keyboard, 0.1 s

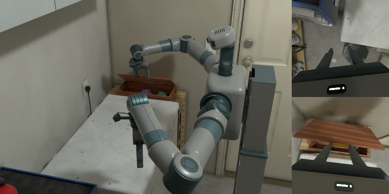R -40 868 2026, 13 87 47, 96 1 -28, 70. L -41 811 1035, 0 100 0, -4 0 100, 63. Base. Camera 1854, -1 45 89, 100 2 0

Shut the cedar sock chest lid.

R> a2 f18 s7 i1 x4
